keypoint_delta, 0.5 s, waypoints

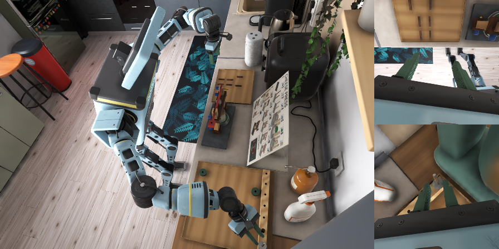R 101 1018 156, 48 70 -53, -73 -1 -68, 26. L 9 873 1057, 0 100 0, -45 0 -90, 70. Base. Camera 2028, -14 81 57, 99 17 0

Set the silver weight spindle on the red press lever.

R516529483500500501500500501 L500500500500500500500500500
